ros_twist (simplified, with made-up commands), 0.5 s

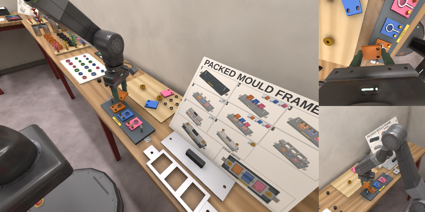R 478 -34 69, 0 0 -100, -95 -31 0, 56. Camera 193 -479 482, 57 44 -69, 63 -78 2

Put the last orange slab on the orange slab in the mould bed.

twist: {linear: {x: -0.058, y: -0.017, z: -0.013}, angular: {x: 0.00, y: 0.00, z: -0.72}}
gripper: {position: 0.053}
